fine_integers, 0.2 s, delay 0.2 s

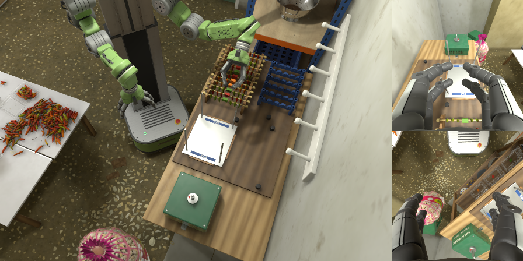R 441 -126 255, 0 0 -100, 0 100 0, 126, tips 18 -74 147, 18 74 147, -18 74 147, -18 -74 147. L 533 276 329, 61 -59 -53, -71 -71 -3, 18, tips 18 17 147, 18 -17 147, -18 -17 146, -18 17 146. Base. Camera 1180 -143 1373, -42 17 -89, 38 92 -1
44123,-12649,25465,-1,-31399,17,12610,1842,-7383,14667,1842,7364,14674,-1842,7364,14674,-1842,-7365,14673,53328,27562,32927,22872,-9659,12807,1788,1842,1680,14661,1842,-1708,14669,-1842,-1677,14649,-1842,1678,14650,0,0,0

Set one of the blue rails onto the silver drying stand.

44081,-12629,25483,0,-31411,30,12610,1842,-7381,14669,1842,7362,14675,-1842,7362,14675,-1842,-7362,14675,55524,34773,32362,18661,-6175,20360,1835,1842,1696,14692,1842,-1743,14679,-1842,-1695,14697,-1842,1694,14698,0,-18,2
